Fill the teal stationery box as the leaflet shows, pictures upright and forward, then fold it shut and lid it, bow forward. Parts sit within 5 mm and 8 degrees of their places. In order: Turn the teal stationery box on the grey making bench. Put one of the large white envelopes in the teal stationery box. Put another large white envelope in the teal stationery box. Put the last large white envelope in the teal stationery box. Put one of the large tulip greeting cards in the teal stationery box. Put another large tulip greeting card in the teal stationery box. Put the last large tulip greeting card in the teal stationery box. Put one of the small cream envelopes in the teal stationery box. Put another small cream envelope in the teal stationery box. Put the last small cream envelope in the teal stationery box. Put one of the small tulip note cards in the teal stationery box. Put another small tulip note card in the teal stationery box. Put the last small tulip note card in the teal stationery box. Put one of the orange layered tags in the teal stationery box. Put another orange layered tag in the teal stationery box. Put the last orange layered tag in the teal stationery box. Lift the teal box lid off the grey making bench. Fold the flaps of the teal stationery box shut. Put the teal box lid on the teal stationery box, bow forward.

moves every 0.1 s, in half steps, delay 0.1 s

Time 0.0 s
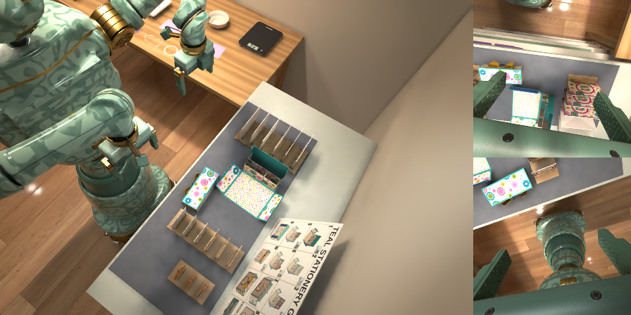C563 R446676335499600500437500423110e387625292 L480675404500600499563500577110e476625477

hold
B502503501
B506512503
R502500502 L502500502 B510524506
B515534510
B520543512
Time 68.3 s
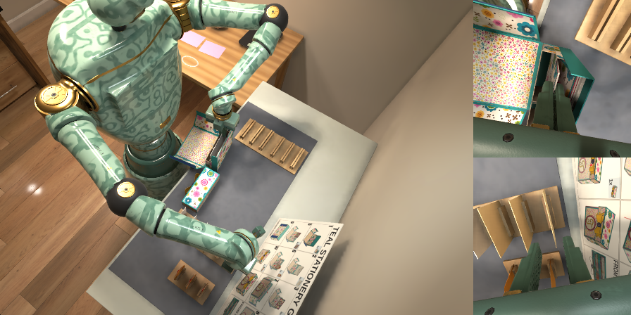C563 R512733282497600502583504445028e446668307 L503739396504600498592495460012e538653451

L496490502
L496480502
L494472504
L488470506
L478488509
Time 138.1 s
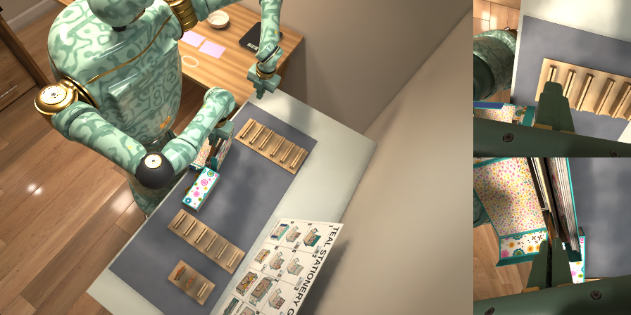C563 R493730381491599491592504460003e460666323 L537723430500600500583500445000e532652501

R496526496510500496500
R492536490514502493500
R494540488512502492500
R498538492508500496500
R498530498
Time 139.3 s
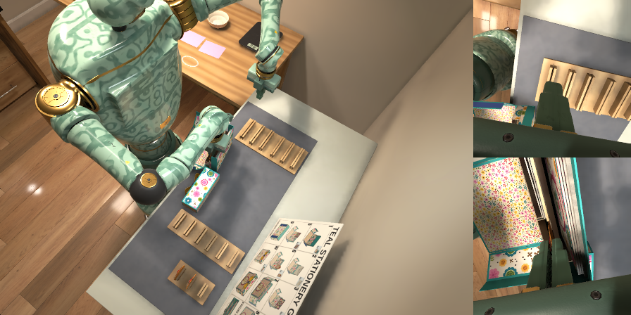C563 R492742379496600501592504460003e455676317 L537723430500600500583500445000e532652501

R500498500500500500506
hold
hold
hold
R500488500
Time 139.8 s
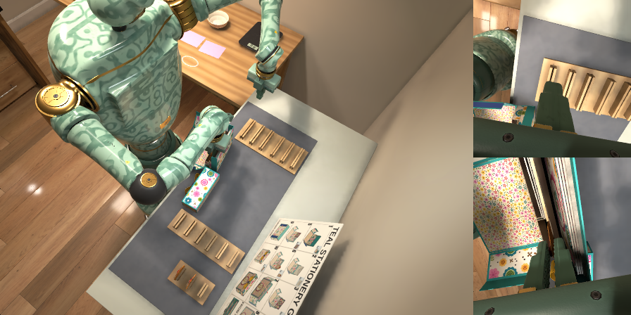C563 R492742379496600501592504460008e455676317 L537723430500600500583500445000e532652501

R500474500
R500456500
R500442496
R499436476500502500500
R496440452500506500503
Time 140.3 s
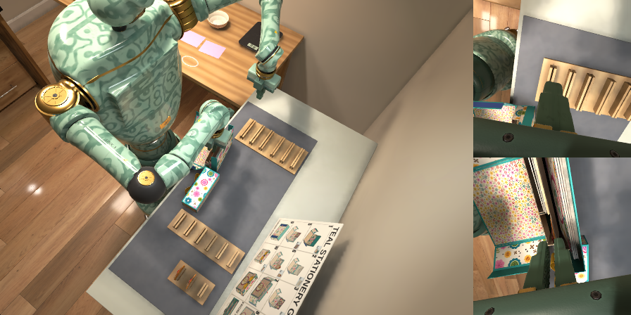C563 R492731378496600501592504460008e454669315 L537723430500600500583500445000e532652501

R491462426500510500500
R488488407500512500500
R486498397500512500500
R486500399500510500505
R486500397500510500500
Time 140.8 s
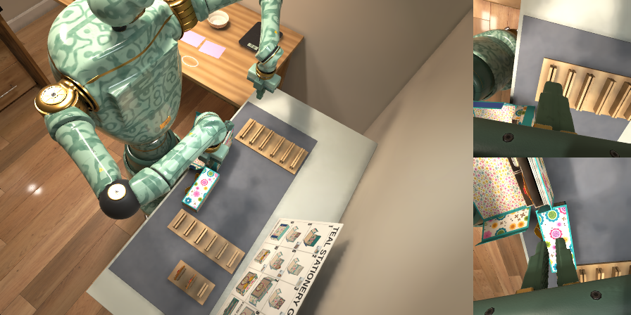C563 R490725354497600502587504451016e438665301 L537723430500600500583500445000e532652501

R486500397498512500500
R488502397498510500500
R488502397498506500504
R488504399
R488504397
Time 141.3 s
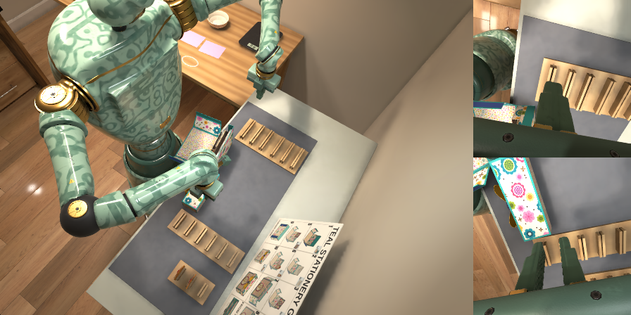C563 R487726326497600502583504445020e421663293 L537723430500600500583500445000e532652501

R488504399
R488504399500500500504
R488504397
R488504397
R488504399
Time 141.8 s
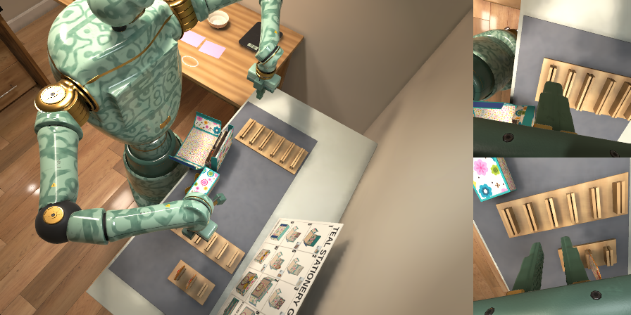C563 R484727297497600503583504445024e413663291 L537723430500600500583500445000e532652501

R490504402498500500504
R492504408
R491504418
R494502442
R497502466
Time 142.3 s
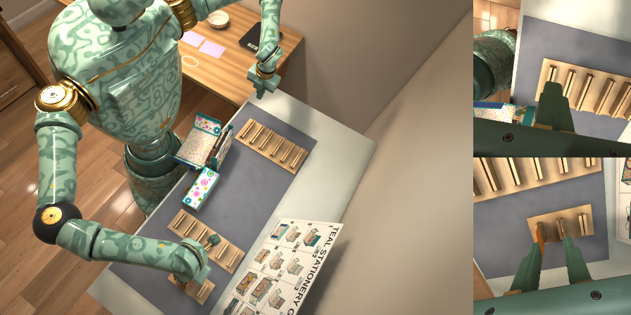C563 R481728272497600503583504444028e414663291 L537723430500600500583500445000e532652501

R499500486
R500498496
hold
hold
hold
hold
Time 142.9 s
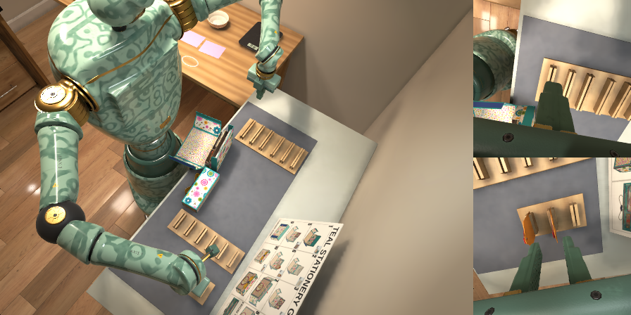C563 R481728269497600502583504445028e414663291 L537723430500600500583500445000e532652501

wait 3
R500510502
R498524502500500500496
R498540500
R498550500500500500496
R498544502
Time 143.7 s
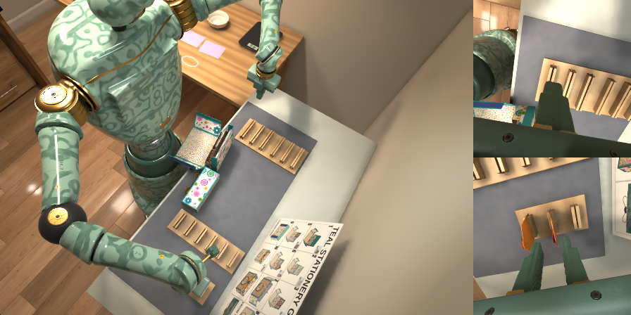C563 R481737269496600502583504445020e415668291 L537723430500600500583500445000e532652501

R498530502
R498514500
hold
hold
R500500502500500500480
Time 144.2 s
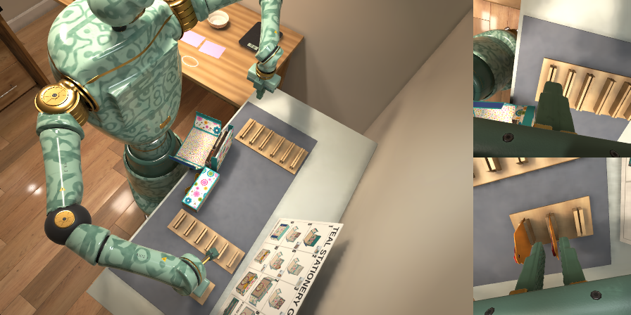C563 R481741269497600502583504445020e415670292 L537723430500600500583500445000e532652501

hold
hold
hold
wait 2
R500486500 L498500500500490502500
R500472500 L498502500500480502500
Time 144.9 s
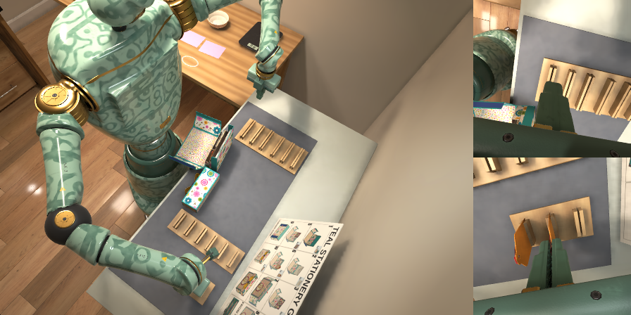C563 R481740269497600502583504445003e415669292 L537723430499600500585501447000e533652501

R500458500 L498502502500472502500
R500444500 L498502502500466504500
R502426500 L500502500498466504500
R502412502 L500502500498466504500
R503408516 L498502502500466504500
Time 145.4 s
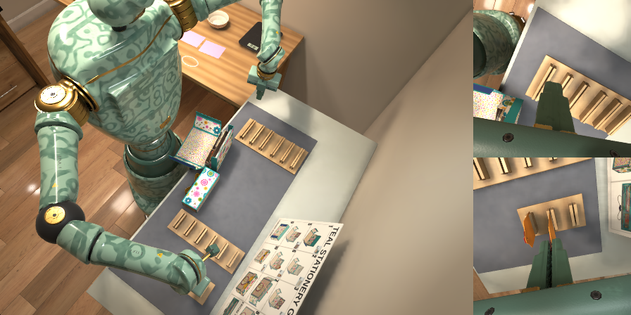C563 R481723269497600502583504445003e414661291 L537723430496600498597503475000e532652501

R503416536500498500500 L498504502500466504500
R501448566498496500500e484468499 L498504500500466504500
R500474590494494498500e478480497 L498502500500466504500e500494500
R500488600494494498500 L498502500500466504500
R502492602496494498500 L498502500500464504500
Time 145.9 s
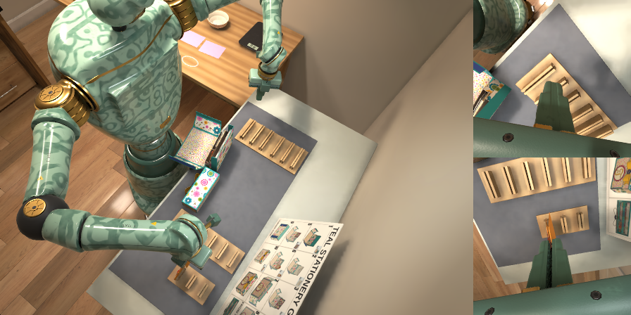C563 R482709287498600497585500448003e410653291 L537725430493600497599507508000e532651502

R502496602498494498500 L500502500500466504500
R502494602496494498500 L500502500500466504500
R502494602496496498500 L498502500500466504500
R502494604496496498500 L498502500498466504500e498512510
R502496604496494498500 L500504500498466504500
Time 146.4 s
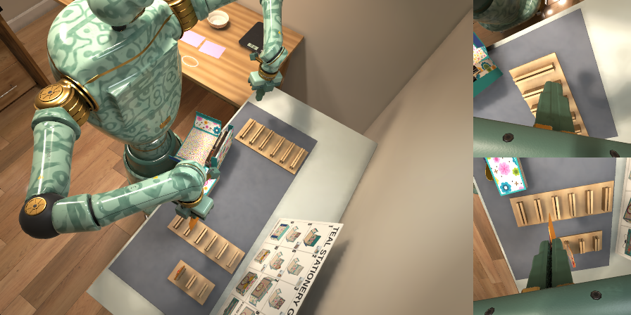C563 R482708315501600492588495452003e414652292 L536725429491599493591511541000e531652503

R502494602496494498500 L500504502500466502500
R502494604496494498500 L500502500500464502500
R500496604496496498500 L500502500500466504500
R502494602496496498500 L498502500500466504500
R502494602496494498500 L498502500500466504500
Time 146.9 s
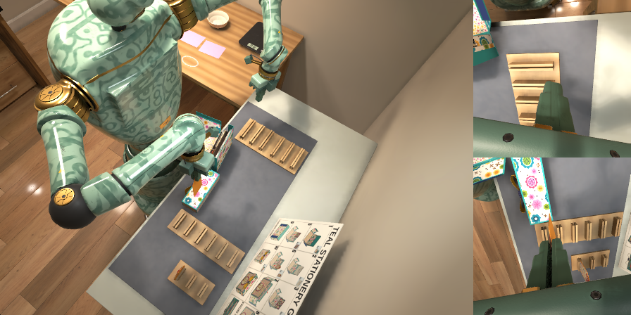C563 R482706346504599486590490457003e430651298 L536727429490599489569514571000e531653505

R502494602496494498500 L500504500498466504500
R500496602496494498500 L500504500498466504500
R502496604 L500502500500470504500
R502498602 L500500500500476502500e500510506
R502498594e561494565
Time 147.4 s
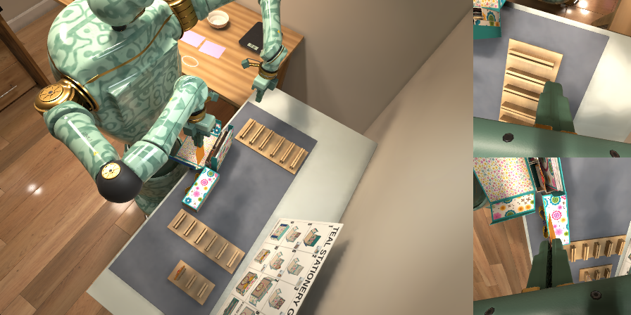C563 R483705371506598484591488460003e450649313 L537727429490599486548517586000e530654506

R501500582e551494564 L498500500500496500500
R500500560e536502547
R501500536
R499500516
hold
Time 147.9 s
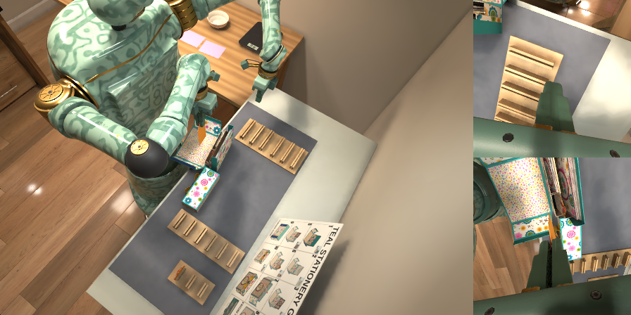C563 R483705385506599484591488460003e459649324 L537728429491599486547517587000e530654506

hold
hold
R500510500
R500526498
R500548498
R500566496
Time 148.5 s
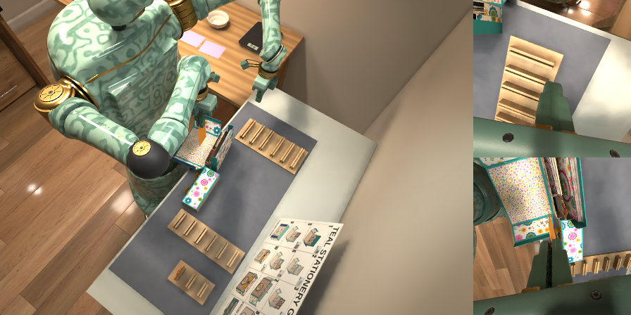C563 R483709385506599484591488460003e460653324 L537727429491599486547517587000e530654506

R500570496
R504562494
R516542491
R524520489
R526508489498500498500
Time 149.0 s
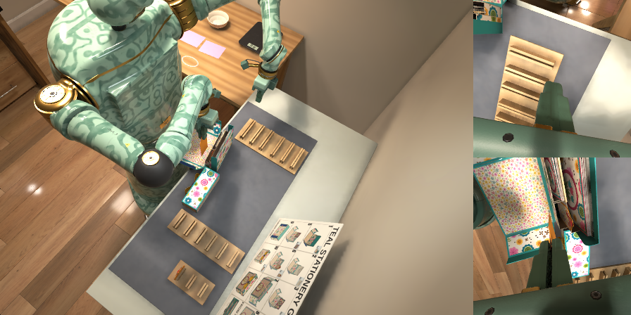C563 R485725384506599484591489460003e460661323 L537727429491599486547517587000e530654506

R522504489
R512508494
R502514500
R500516504
R502514506502500500500
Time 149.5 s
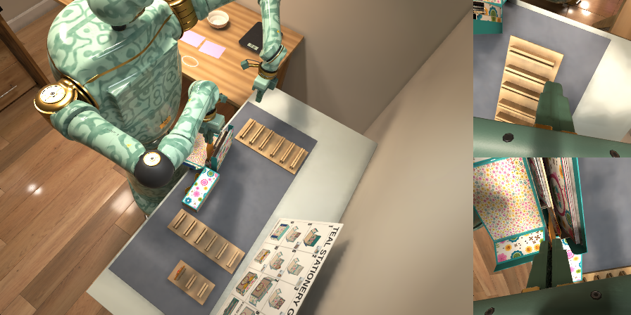C563 R489728382506598483591487460003e460663324 L537727429491599486547517587000e530654506

R500516502506498498500
R494520496508498496500
R490528490512498492500
R491536486516498493500
R494536490
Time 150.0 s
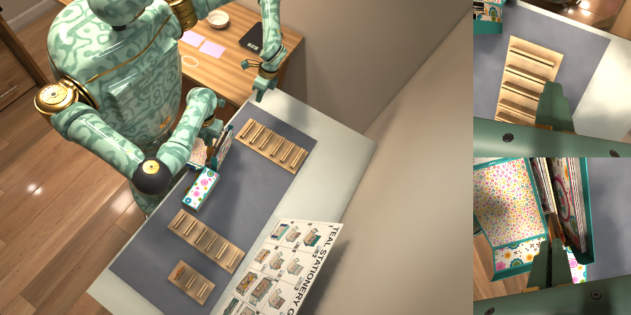C563 R488734381510599492591487461003e455671317 L537727429491599486547517587000e530654506

R498532498504500498500
R498524502
R498516502
R498508500
hold
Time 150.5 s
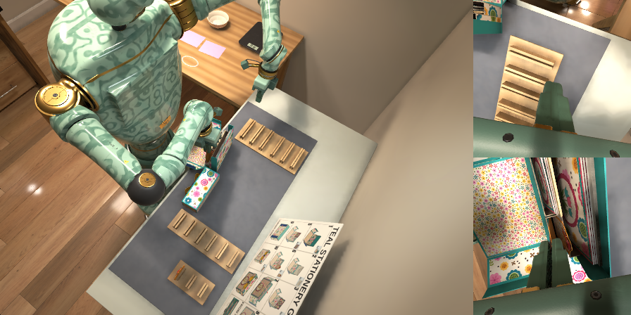C563 R488741381511599495591488460003e454675317 L537727429491599486547517587000e530654506

hold
R498500500500500500510
R496498502500500500506
R496488502
R496474502
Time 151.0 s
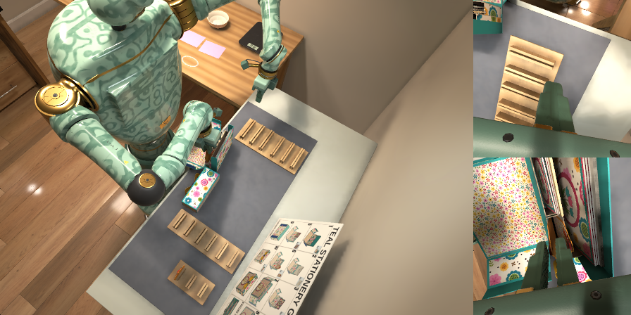C563 R487741381511599495591488460008e454675316 L537727429491599486547517587000e530654506

R494458502
R492444500
R489438482500502502500
R488442459502506506503
R487466431504508508500
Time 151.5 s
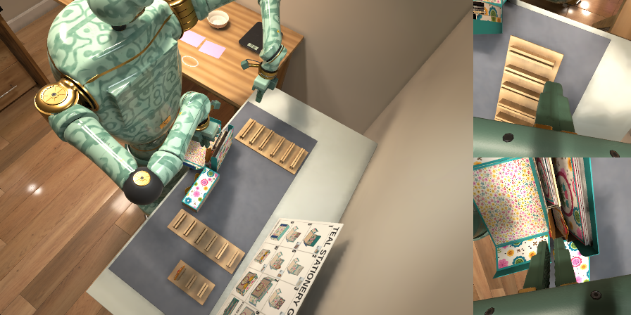C563 R486728378510599495591489459009e451666312 L537727429491599486547517587000e530654506

R488488407506510508500
R486498401506512510500
R486500399504512510505
R488500401504512510500
R488500403504510508500
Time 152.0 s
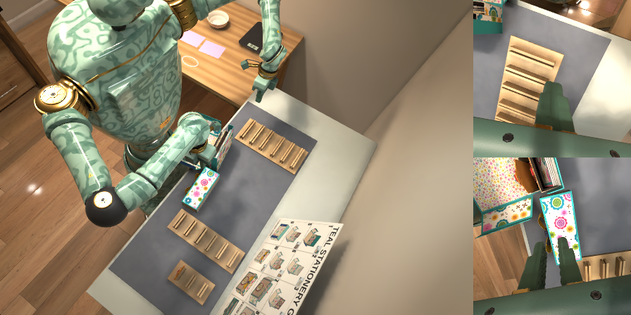C563 R482725350500600500586500449016e431665297 L537727429491599486547517587000e530654506

R486502401502508506500
R486502399502506506504
R486502399
R484504399
R484506403
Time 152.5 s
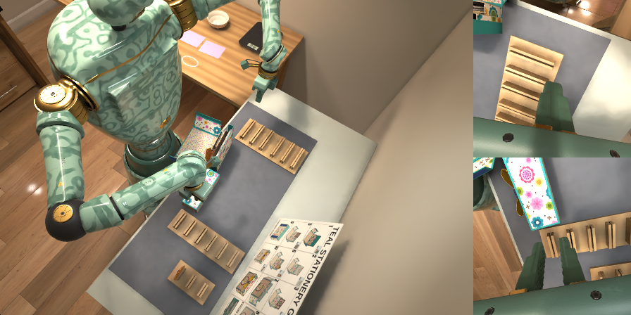C563 R479726325496600503584504445020e414663291 L537727429491599486547517587000e530654506

R484506403498500500504
R484506399
R484506401
R484504401e476492497
R486504403498500500504e486494497
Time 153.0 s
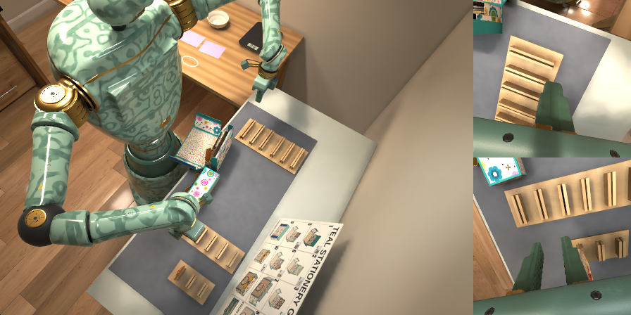C563 R475728297496600503584505445024e404663289 L537727429491599486547517587000e530654506

R486504407e488494500
R487504421e496500500 Le500506502
R490502444
R495504468
R501500484
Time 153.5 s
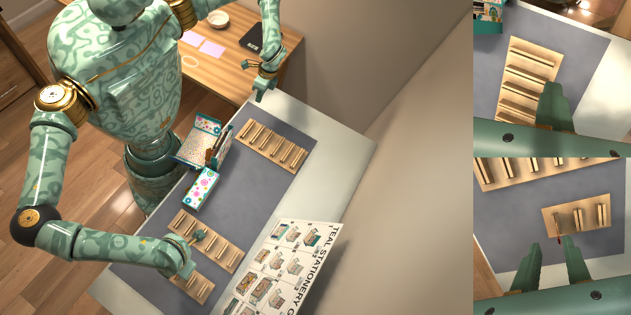C563 R472729275496600502584504445028e403662289 L537727429491599486547517587000e530655507

hold
hold
hold
R498508502
R498520502500500500496
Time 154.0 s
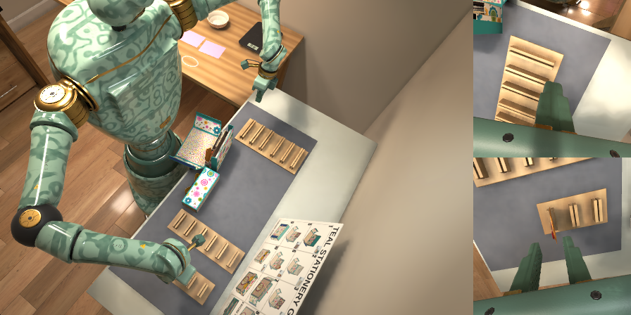C563 R472730275496600502584504445028e403663289 L537727429491599486547517587000e530655507

R498532500
R498540500500502500495
R498534502
R498524502
R498512500
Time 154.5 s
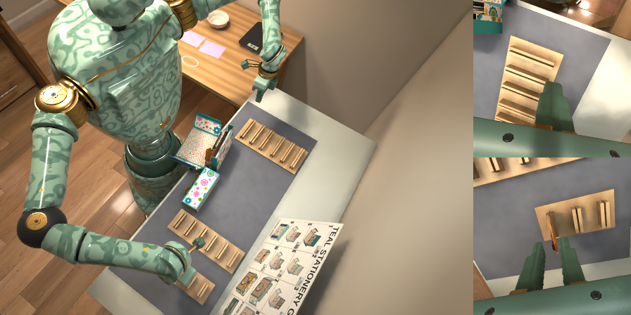C563 R471739275496600502583504445019e404667289 L537727429491599486547517587000e530655507

R500502500
hold
R500498500500500500480
hold
R498500502
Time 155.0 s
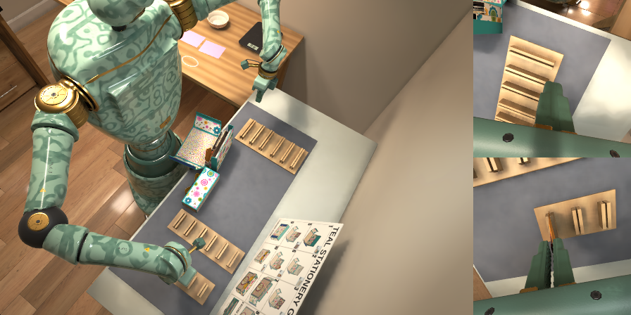C563 R471739275496600502583504445003e404667289 L537727429491599486547517587000e530655507

hold
hold
R500500500
hold
hold
R500488500
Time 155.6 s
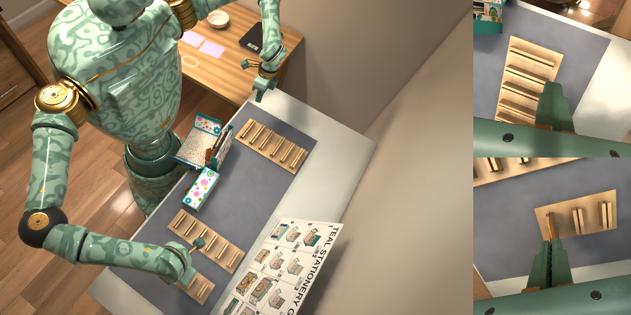C563 R471739275496600502583504445003e404667289 L537727429491599486547517587000e530655507

R500472500
R500454500
R502442500
R502422500
R504408504500498500500
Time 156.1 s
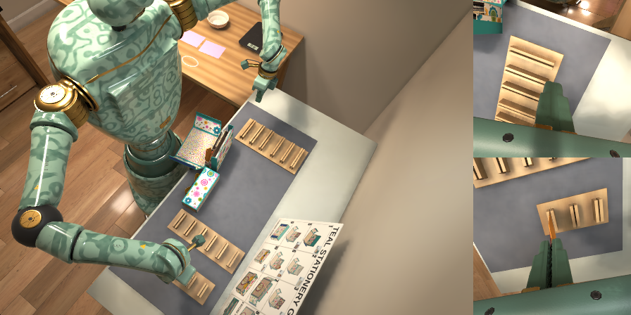C563 R472725275497600502583504445003e403661289 L537727429491599486547517587000e530655507

R505408522
R508418544500498502500
R511448573498496502500
R512478593498494502500
R512490601498494502500e518488503
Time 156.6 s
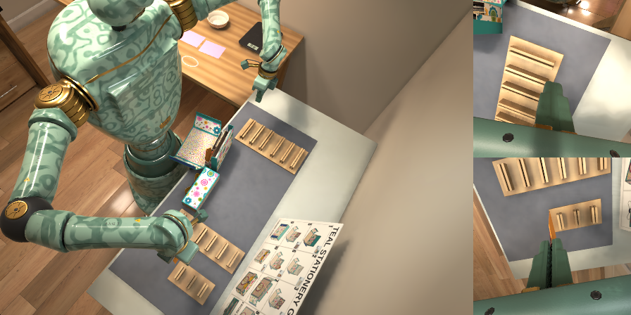C563 R475707292496600499585503448003e403653290 L537727429491599486547517587000e530655507

R512492605498494502500
R514492605498494504500
R514492607498494504500
R514494607498494502500
R514494605498494502500
